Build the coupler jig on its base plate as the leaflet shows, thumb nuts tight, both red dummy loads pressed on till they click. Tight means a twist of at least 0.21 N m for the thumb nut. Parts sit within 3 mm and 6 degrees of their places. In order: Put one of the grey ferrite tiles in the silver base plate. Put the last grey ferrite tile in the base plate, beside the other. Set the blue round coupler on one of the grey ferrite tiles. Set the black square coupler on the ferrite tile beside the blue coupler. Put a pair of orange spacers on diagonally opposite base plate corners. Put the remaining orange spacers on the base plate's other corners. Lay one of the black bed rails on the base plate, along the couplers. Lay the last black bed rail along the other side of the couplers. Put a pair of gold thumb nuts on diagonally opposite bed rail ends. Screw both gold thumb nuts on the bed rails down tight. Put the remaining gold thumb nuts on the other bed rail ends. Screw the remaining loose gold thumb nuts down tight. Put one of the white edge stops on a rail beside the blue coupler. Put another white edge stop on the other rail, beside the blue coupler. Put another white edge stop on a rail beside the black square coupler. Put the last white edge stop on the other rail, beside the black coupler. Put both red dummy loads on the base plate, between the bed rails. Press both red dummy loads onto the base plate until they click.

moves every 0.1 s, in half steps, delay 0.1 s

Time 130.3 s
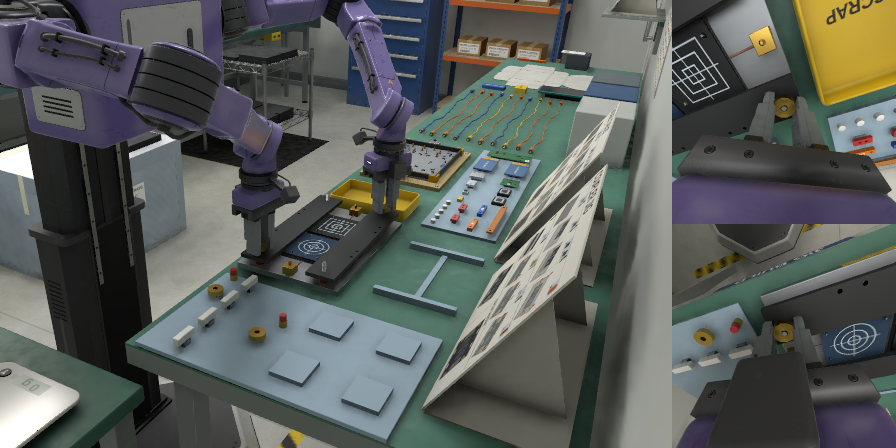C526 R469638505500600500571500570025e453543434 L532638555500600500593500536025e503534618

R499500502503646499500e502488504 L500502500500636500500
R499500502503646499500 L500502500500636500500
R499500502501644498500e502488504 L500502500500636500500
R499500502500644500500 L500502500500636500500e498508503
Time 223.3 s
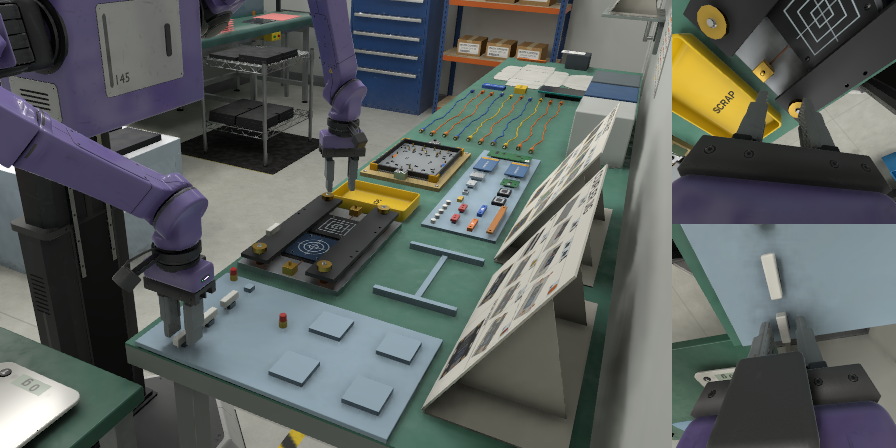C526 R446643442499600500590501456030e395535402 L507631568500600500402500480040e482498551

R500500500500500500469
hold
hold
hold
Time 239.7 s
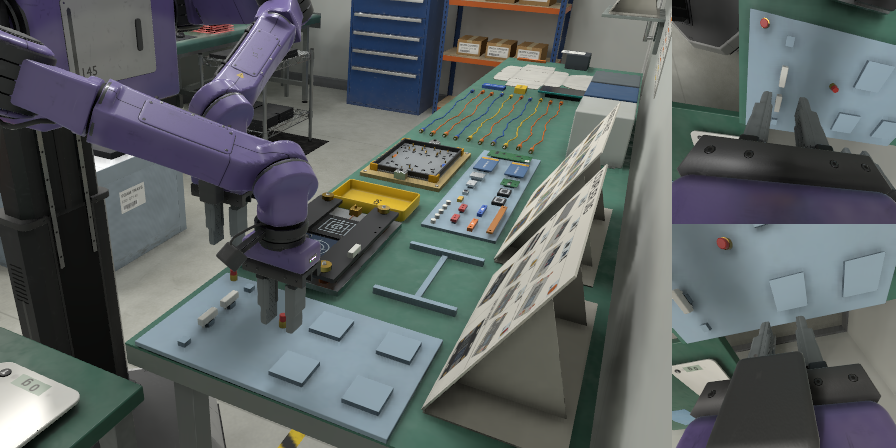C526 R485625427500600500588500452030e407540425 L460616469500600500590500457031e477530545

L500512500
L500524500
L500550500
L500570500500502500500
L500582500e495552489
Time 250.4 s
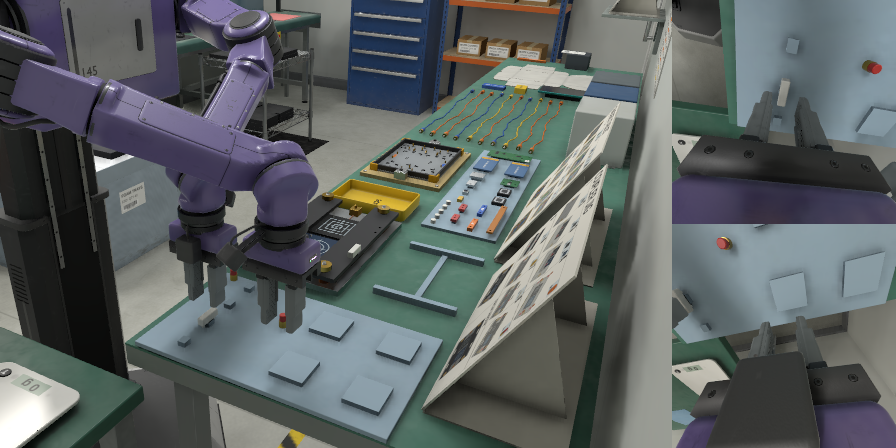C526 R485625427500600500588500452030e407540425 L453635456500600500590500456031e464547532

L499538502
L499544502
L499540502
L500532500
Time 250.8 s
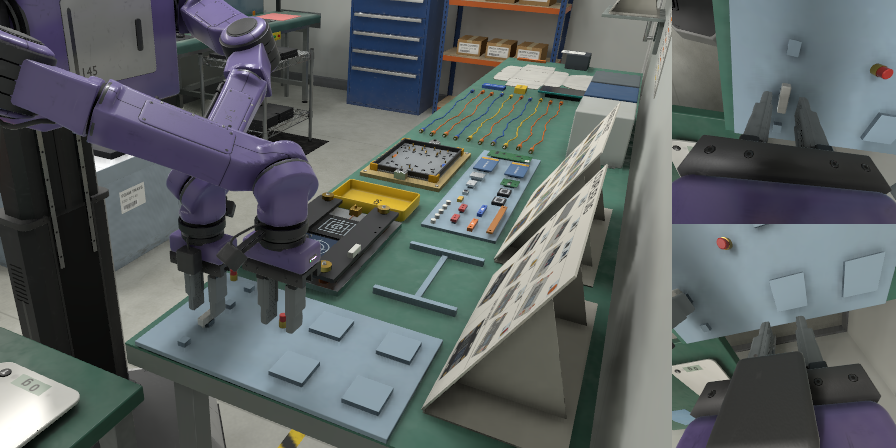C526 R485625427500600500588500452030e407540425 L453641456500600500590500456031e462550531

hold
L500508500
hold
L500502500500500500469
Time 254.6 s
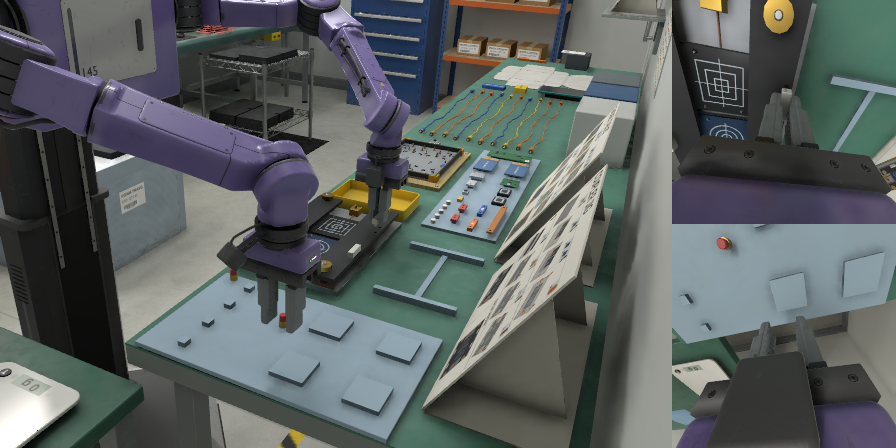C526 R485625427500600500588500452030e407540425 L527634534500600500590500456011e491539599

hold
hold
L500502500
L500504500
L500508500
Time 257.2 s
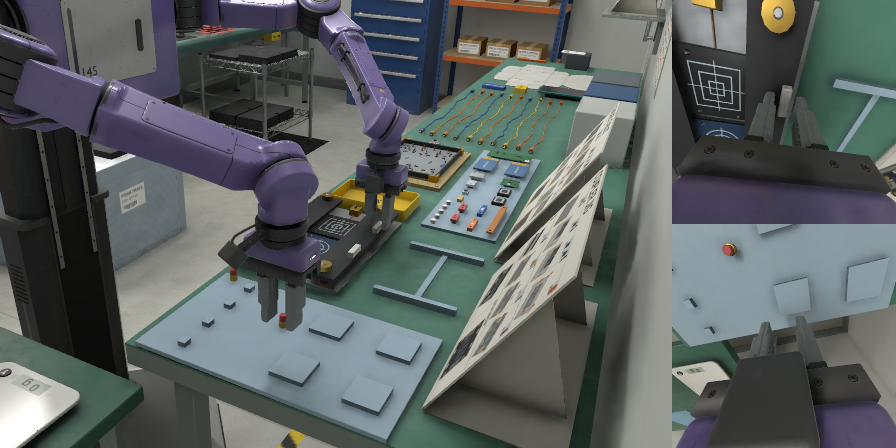C526 R485626431500600500588500453030e407539425 L526635533500600500590500456030e491539598

R491532601500494500500e519512515 L427468454
R491536608 L404480439
R493538605500494500500 L389488428
R494536586 L380496424
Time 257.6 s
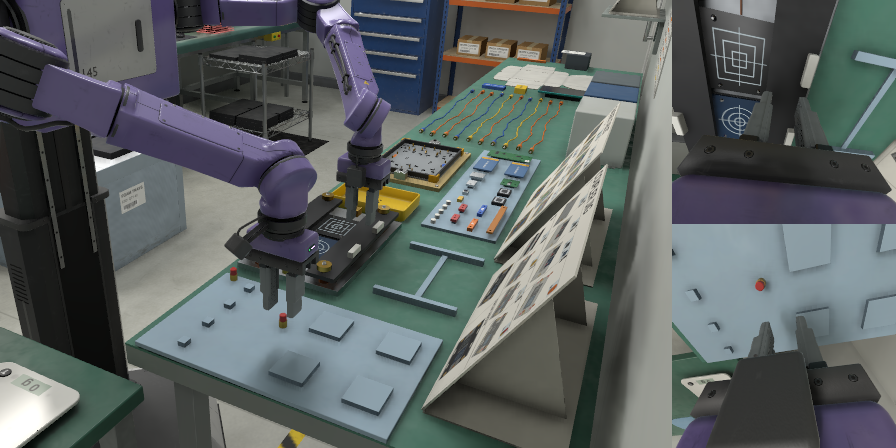C526 R484631447500600500589500455030e410541428 L513631525500600500590499456031e491536596

R495532567 L375498421
R496526541501498498500 L373500420e502492431
R497518522e504512505 L373500420e498494421
R497512508 L372500421e495498419
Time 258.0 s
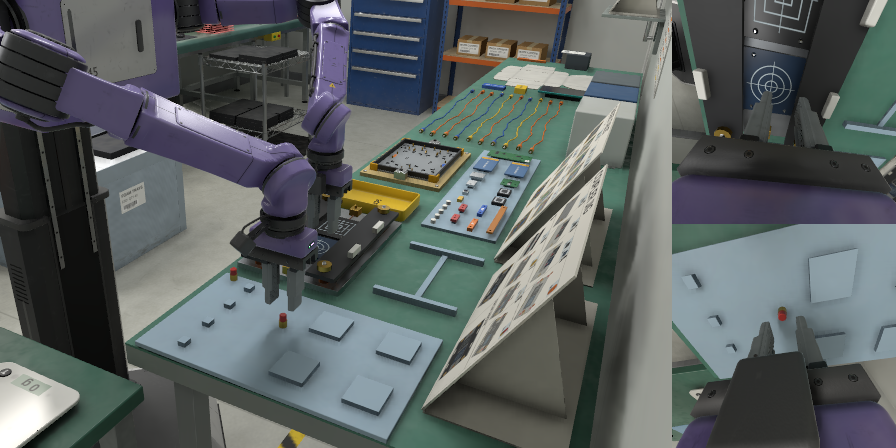C526 R483636456500600500590500456030e413542431 L493631513500600500590500456031e492534586

L372500421e489494410
R500502500500500500500 L375500421e484498404
L376500422e479500403
L386504429e476504408
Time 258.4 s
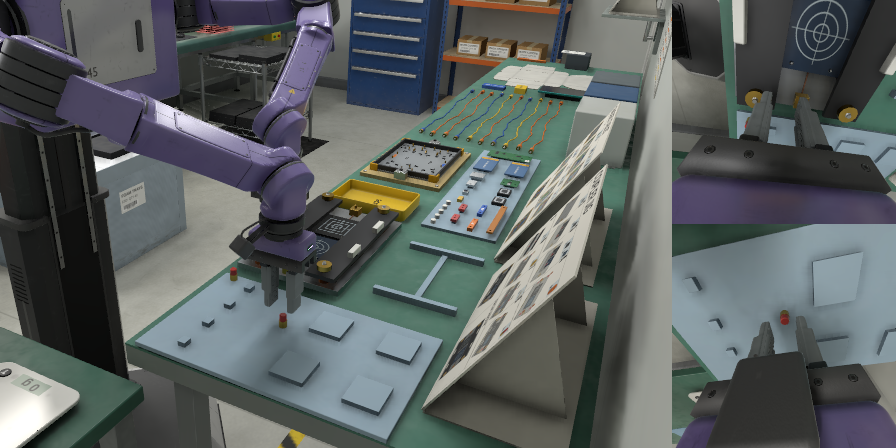C526 R483637456500600500590500457030e413543431 L474631501500600500590500456031e489533571

L399512438e475512417
L423522454e478518436
L448526466
L471526482
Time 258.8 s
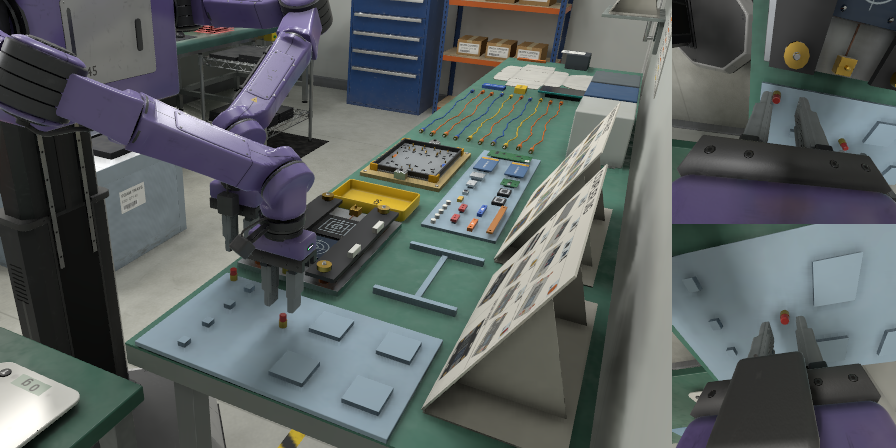C526 R483637456500600500590500457030e413543431 L460634492500600500590500456031e486536560

L487522491
hold
hold
L500502500
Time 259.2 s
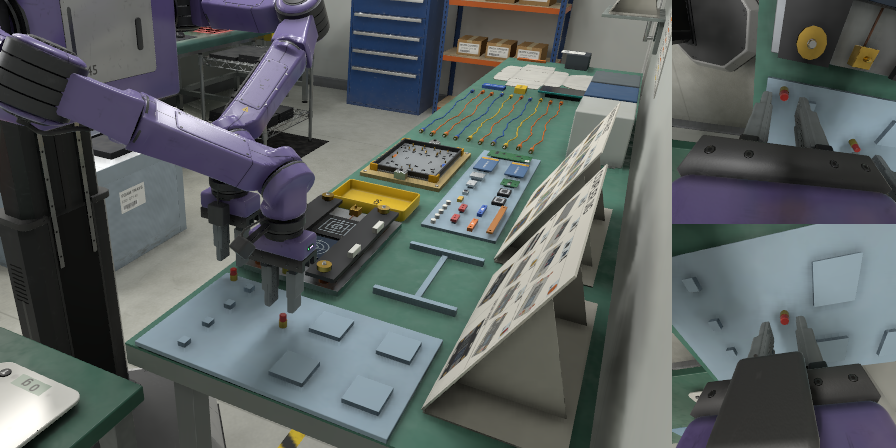C526 R483637456500600500590500457030e413543431 L458637491500600500590500456031e485537558

hold
hold
R500512500 L502512501
R500524500 L502526501
R500540500 L502540501
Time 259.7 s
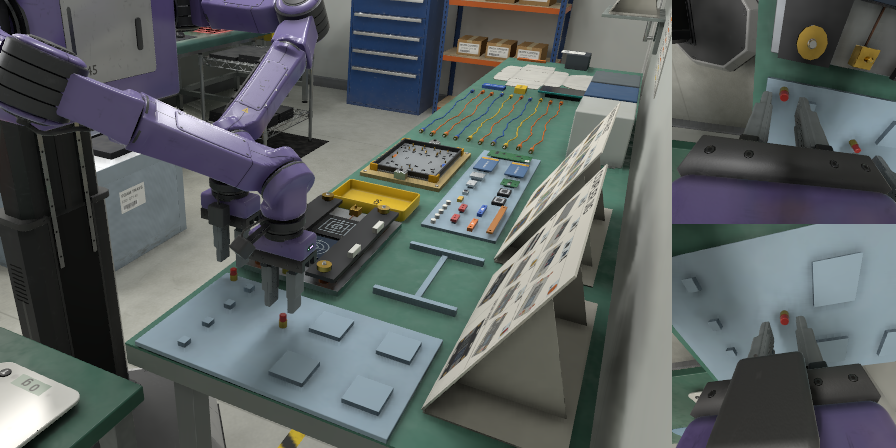C526 R483638456500600500590500457030e413544431 L458638491500600500590500456031e485538557

R500546500 L502546501e496532492
R498542499 L500542500e496530495
R498532499 L500532500e496528495
hold
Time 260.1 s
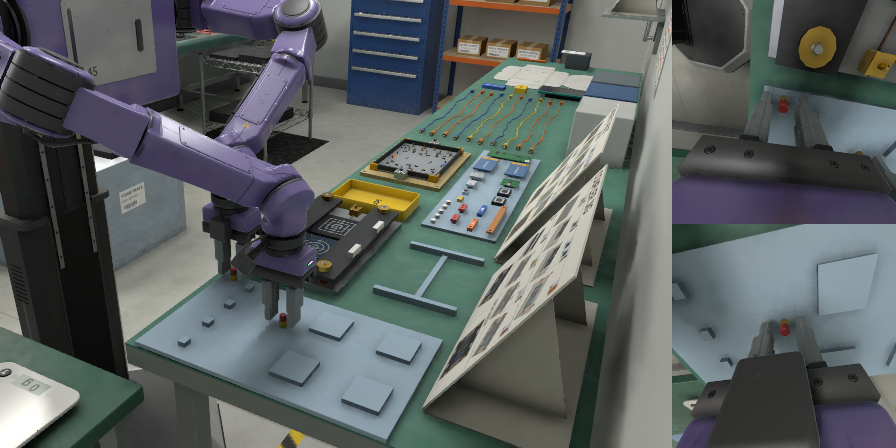C526 R483645456500600500590500457030e414548433 L458645491500600500590500456031e484543556

R499508502 L499508502
hold
R500502500500500500469 L499500502500500500469
R500500500 L500500500
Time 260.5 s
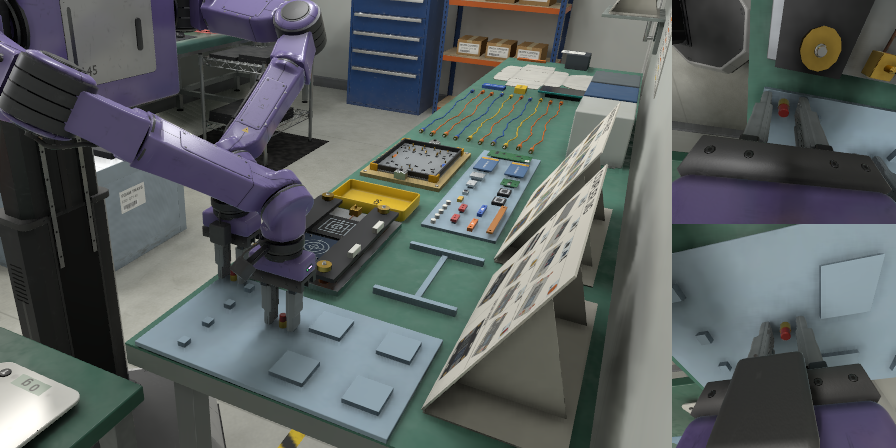C526 R483646456500600500590500457029e414548433 L458646491500600500590500456029e484544556

hold
hold
hold
L500492500
R500498500 L500484500
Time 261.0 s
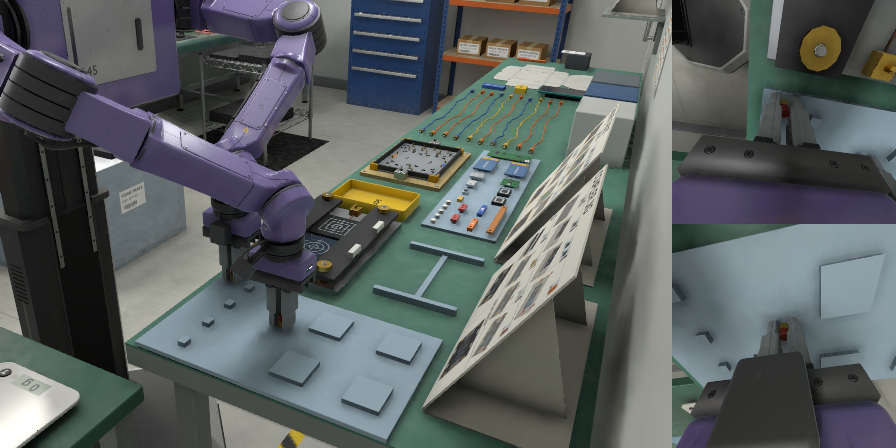C526 R483646456500600500590500457013e414548433 L458646491500600500590500456013e484544556

R500492500 L500464500
R500482500 L501448503
R500462500 L508436513
R499444504e494470488 L519434525e514456539
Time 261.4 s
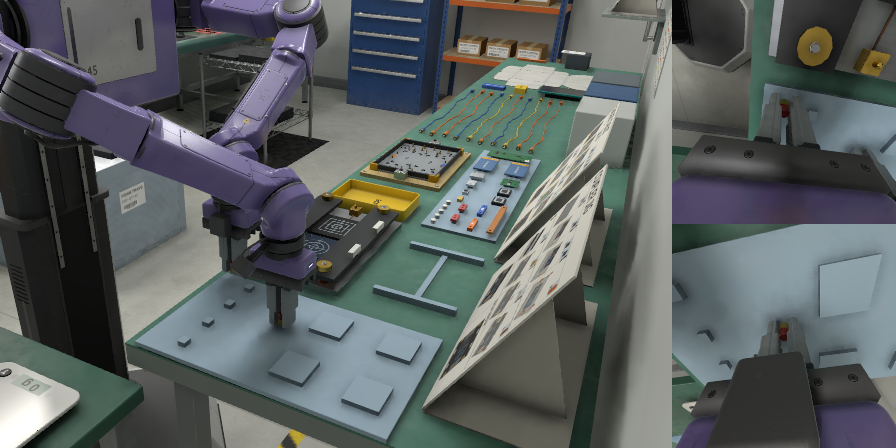C526 R483644456500600500590500457013e414547433 L459639492500600500590500456013e485538558

R499432519e495464489 L538444548e523462562
R499432540e499464497 L554460569e527468584
R499446572e513466516 L570478589e527478599
R500464602e528476529 L579490603e525484615
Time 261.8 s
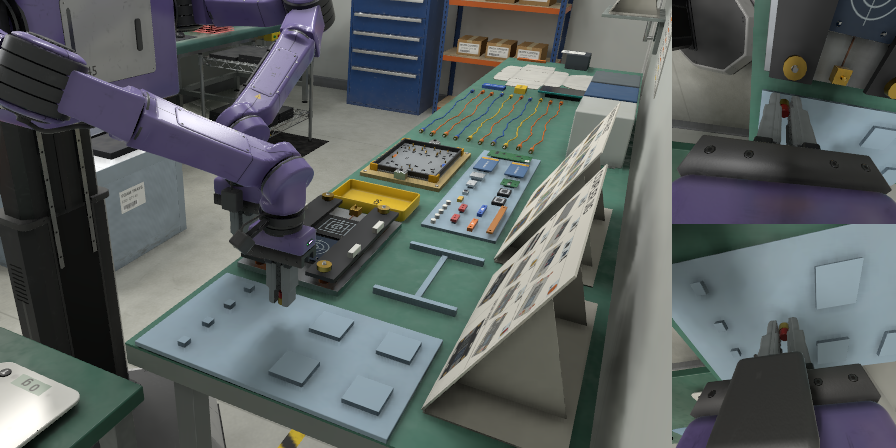C526 R483633460501600500590499457013e414541432 L466631500500600499590500456013e489533569

R499482628e540486547 L585498612e519490620
R500492641e546494561 L589500615e511494624
R500500641e546500568 L589500615e503496626
R498506633e544504569 L587500613e495498620
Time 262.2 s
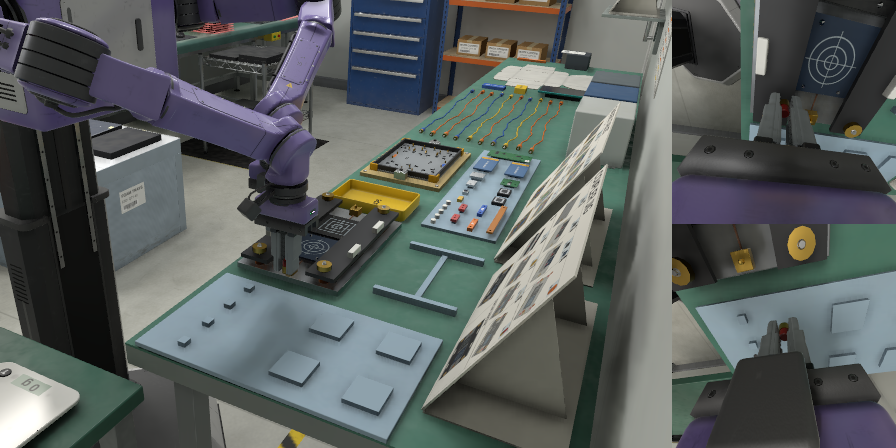C526 R483631481500600500590500457013e420539440 L480631518500600499590500456013e491532588

R498514608e537510562 L587500613e488500620
R498520581e526514550 L587500613e480502613
R499522548 L587500613e475506607
R499520523 L588500612e469506605
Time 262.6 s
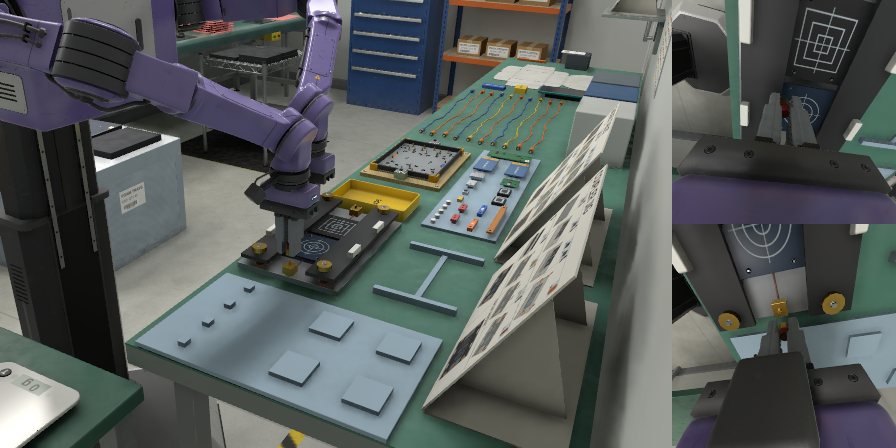C526 R483634496500600500590500457013e425541449 L494631536500600499590500456013e489532607

L588500612e466510595
L588500612
L582506607
L576510598
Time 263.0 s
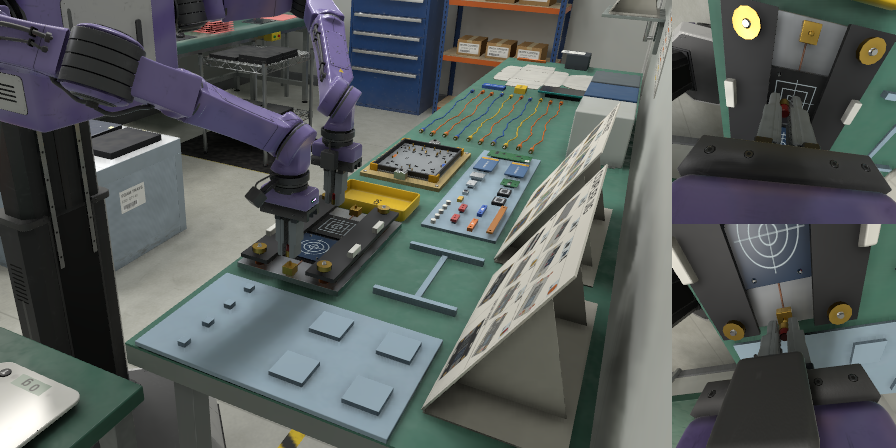C526 R483635497500600500590500457013e425542449 L507631553500600500590500456013e484533621

R500500500 L559516577
L545520555
L526520533
L513518516
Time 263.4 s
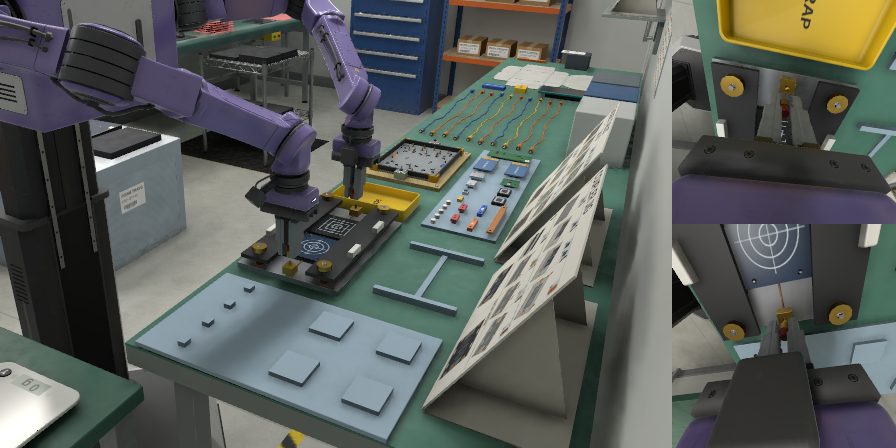C526 R483635497500600500590500457013e426542449 L516634563500600500590500456013e481535626

hold
hold
hold
hold
R500502500 L501502498
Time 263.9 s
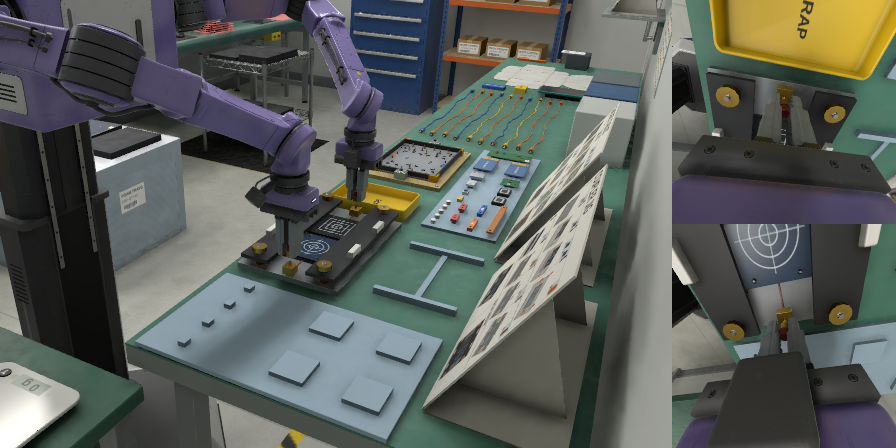C526 R483635497500600500590500457013e426542449 L516636564500600500590500456013e482535626

R500504500 L501504498
R502508501 L501508498
R500510500 L500512500
R500510500 L500514500
R500510500 L500514500
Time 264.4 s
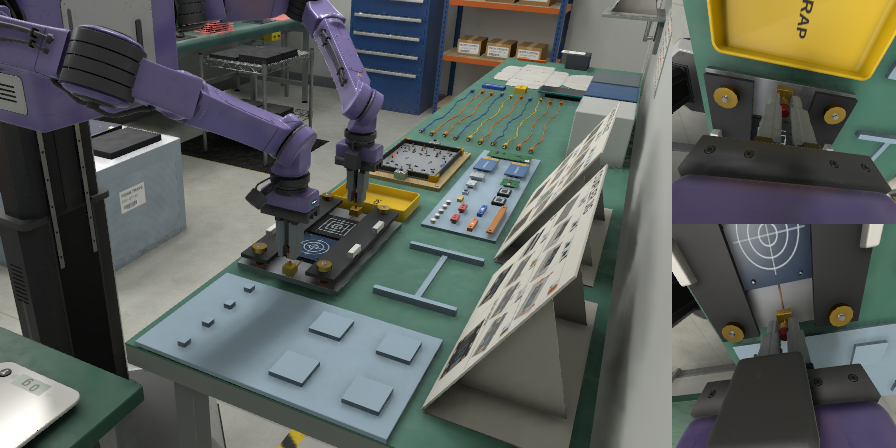C526 R483637497500600500590500457013e426543450 L517637564500600500590500456013e482536625

R500512500 L500514500
R500512500 L500514500
R500512500 L500514500
R500498500 L500500500
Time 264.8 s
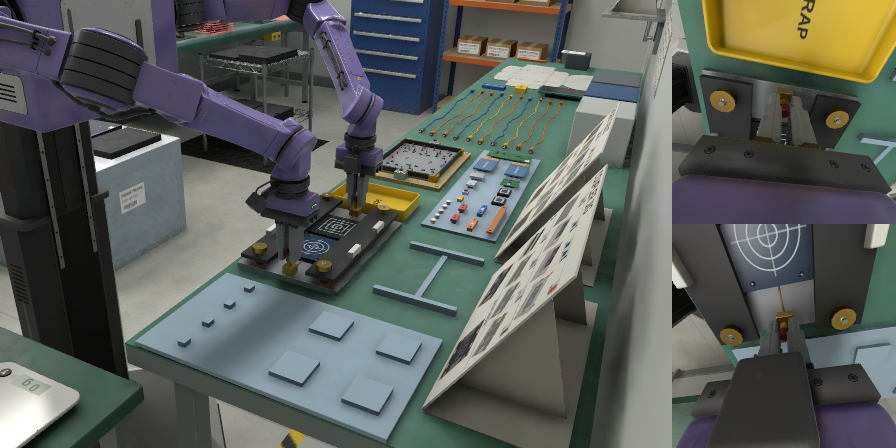C526 R483638497500600500590500457013e426544450 L517639564500600500590500456013e483536624

hold
hold
hold
hold
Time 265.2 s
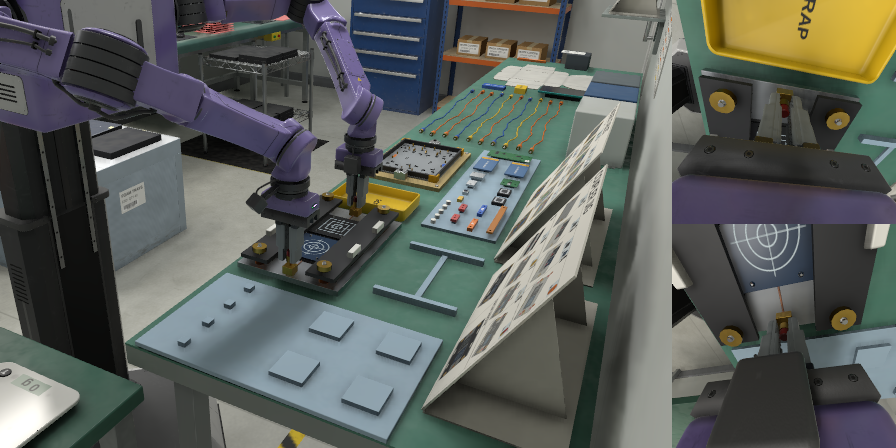C526 R483638497500600500590500457013e426543450 L517639564500600500590500456013e482536624

hold
hold
R502498497 L500502500
R502500497 L500506500
R502504497 L499508502
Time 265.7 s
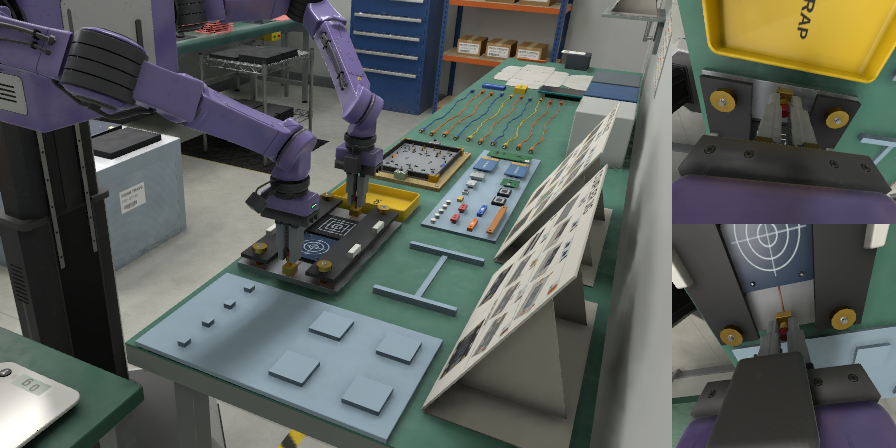C526 R483638497500600500590500457013e426543450 L517639564500600500590500456013e482536624

R501510498 L499510502
R500500500 L500500500
hold
L501492498
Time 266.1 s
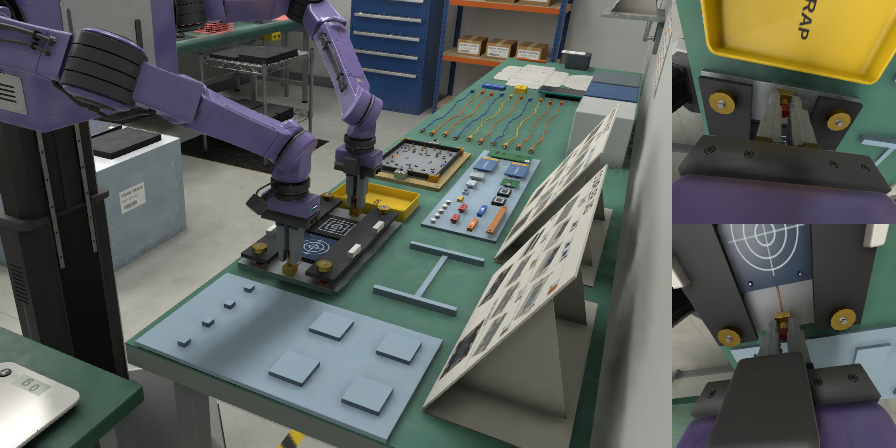C526 R484638497500600500590500457013e426543450 L517639564500600500590500456013e483536624

R500496500
hold
hold
R503502499 L501502498
